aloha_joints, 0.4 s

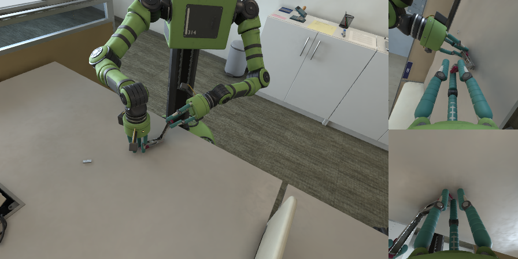R joints 51 41 -43 79 -121 101 2, 532 -300 13, -1 2 -100, 37 -93 -2, 21. L joints 39 15 -63 95 -126 24 -43, 486 -183 87, 35 -91 -23, -85 -20 -49, 21. Torso joints 632. Camera 1090 -323 647, -68 26 -69, 24 96 13
[0.678, 0.258, -1.108, 1.658, -2.199, 0.416, -0.753, 0.20, 0.889, 0.708, -0.759, 1.386, -2.107, 1.758, 0.035, 0.21, 0.632]

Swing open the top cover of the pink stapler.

[0.649, 0.329, -1.110, 1.715, -2.224, 0.498, -0.726, 0.18, 0.889, 0.707, -0.760, 1.383, -2.109, 1.755, 0.034, 0.14, 0.632]
